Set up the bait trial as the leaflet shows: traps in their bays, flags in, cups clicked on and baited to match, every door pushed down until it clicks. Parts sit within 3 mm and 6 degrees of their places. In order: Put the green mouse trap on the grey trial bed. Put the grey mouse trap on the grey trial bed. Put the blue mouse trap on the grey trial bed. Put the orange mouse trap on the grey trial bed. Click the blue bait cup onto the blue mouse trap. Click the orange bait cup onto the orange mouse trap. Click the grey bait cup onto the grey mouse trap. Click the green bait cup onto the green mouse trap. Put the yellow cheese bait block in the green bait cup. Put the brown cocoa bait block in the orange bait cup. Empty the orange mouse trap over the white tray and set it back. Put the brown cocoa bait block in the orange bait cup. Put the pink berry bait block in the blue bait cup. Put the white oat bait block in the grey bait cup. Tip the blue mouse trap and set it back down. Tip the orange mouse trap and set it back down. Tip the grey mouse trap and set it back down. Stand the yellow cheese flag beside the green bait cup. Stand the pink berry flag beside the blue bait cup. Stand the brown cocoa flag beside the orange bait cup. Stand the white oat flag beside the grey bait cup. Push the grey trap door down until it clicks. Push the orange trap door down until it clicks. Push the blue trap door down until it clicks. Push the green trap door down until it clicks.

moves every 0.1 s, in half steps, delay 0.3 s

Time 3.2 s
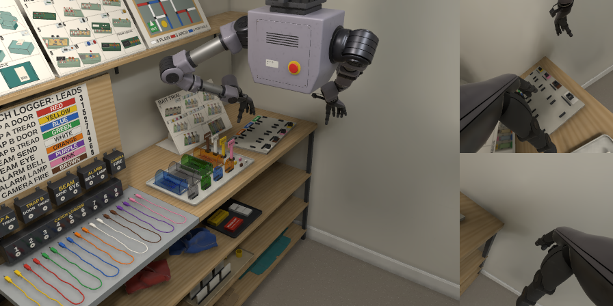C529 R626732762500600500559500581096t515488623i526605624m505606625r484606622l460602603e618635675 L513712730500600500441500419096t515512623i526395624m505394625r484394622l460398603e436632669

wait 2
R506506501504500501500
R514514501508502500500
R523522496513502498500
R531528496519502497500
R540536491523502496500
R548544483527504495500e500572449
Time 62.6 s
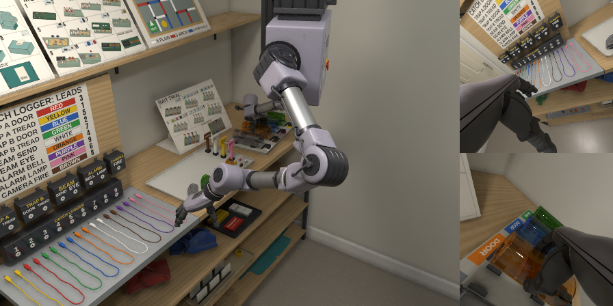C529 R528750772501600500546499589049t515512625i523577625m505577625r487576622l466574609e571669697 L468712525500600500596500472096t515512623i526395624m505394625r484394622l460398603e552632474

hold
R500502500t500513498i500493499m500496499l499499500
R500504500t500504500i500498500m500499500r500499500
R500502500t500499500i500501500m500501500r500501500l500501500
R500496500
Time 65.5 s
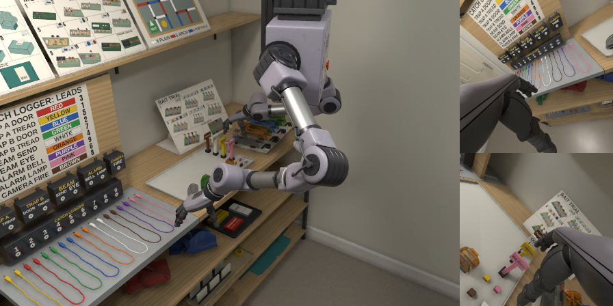C529 R497727708495599514406491532093t515492624i525601626m505601626r484601622l461598606e598671667 L468712525500600500596500472096t515512623i526395624m505394625r484394622l460398603e552632474

R459498417502436498500
R459498417502436498500
R457498414502436498500
R459504419503436496500
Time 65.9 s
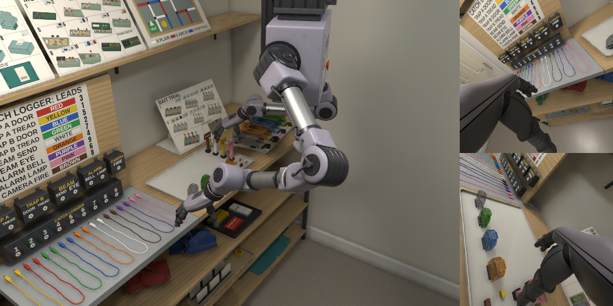C529 R490726693491599514401492492093t515492624i525601626m505601626r484601622l461598606e593674661 L468712525500600500596500472096t515512623i526395624m505394625r484394622l460398603e553632474

R465530428503444496500
R471556441502454498500
R483562462500472498500
R491550484498488500500
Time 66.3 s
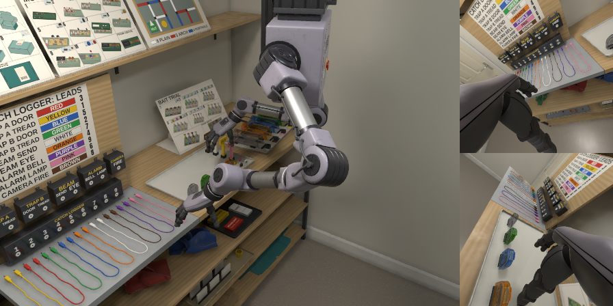C529 R482726677487598512414495449093t515492624i525601626m505601626r484601622l461598606e581678653 L468712525500600500596500472096t515512623i526395624m505394625r484394622l460398603e553632474

R498528498
R500512500
hold
hold
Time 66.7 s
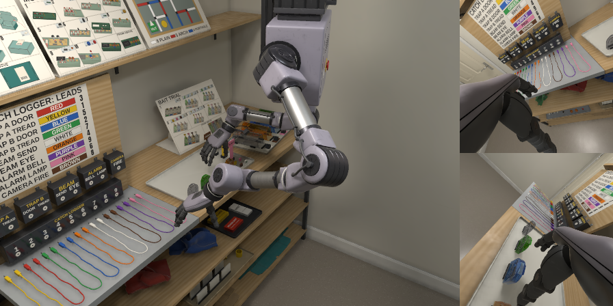C529 R478737668486599510427497432093t515492624i525601626m505601626r484601622l461598606e573680649 L468712525500600500596500472096t515512623i526395624m505394625r484394622l460398603e552632474

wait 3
R500522500t500503500i500497500m500497500r500498500l501497502
R500544500t500506500i499494500m500494500r501494500l501494503
R500558500t500509500i499491500m500491500r501491500l502491503
R500556500t500510500i499490500m500490500r501489500l502491503
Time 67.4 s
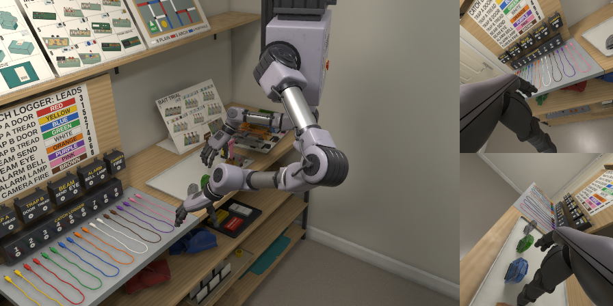C529 R478739668486599509427496432093t515492624i525601626m505601626r484601622l461598606e572680650 L468712525500600500596500472096t515512623i526395624m505394625r484394622l460398603e552632474

R500546500502500500500t500511500i499490500m500489500r501489500l502491501
R500530500t500511500i499490500m500489500r501489500l501493500
R500516500t499510500i499490500m500489500r501489500l501493499
Rt499510500i499490500m500489500r501489500l502493499
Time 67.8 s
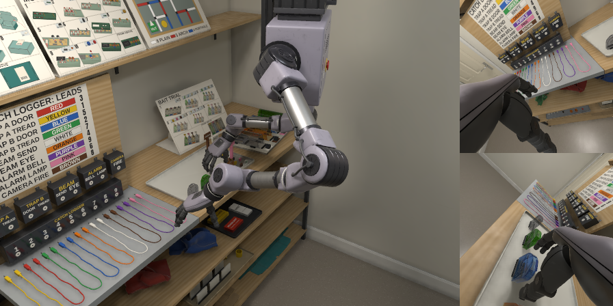C529 R478749668486599509427496432075t515502625i525591626m505593626r485592622l464586610e571680651 L468712525500600500596500472096t515512623i526395624m505394625r484394622l460398603e552632474

Rt500509500i499490500m500489500r501490500l501498499
Rt500497500i500500499m500494500r500495500l501497500
Rt501502499i500496499m500499499r500496500l501496500
Rt501513498i499492499m500499499
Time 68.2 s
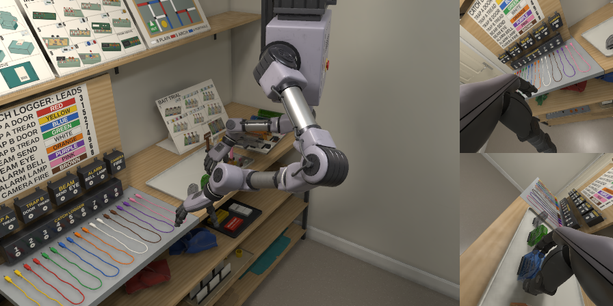C529 R478753668486598510427497432051t515513625i523579626m505579626r486579622l466577610e570680651 L468712525500600500596500472096t515512623i526395624m505394625r484394622l460398603e552632474

Rt502525495i499487498m500497498
Rt502527495i499485498m500495499
Rt503525495i498481497m500494499r500499500
Ri498478496r500496500l501497500
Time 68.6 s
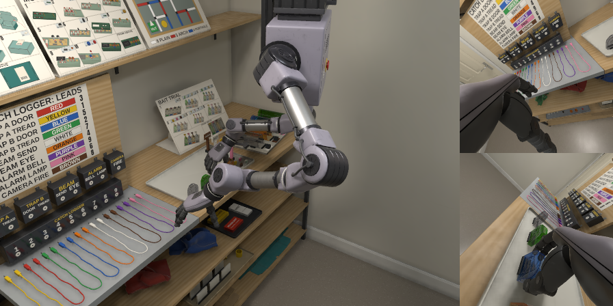C529 R478753668486598510427497432046t514515624i523579626m505573625r487572622l467572609e570680651 L468712525500600500596500472096t515512623i526395624m505394625r484394622l460398603e552632474

hold
hold
R500476500
R500450502
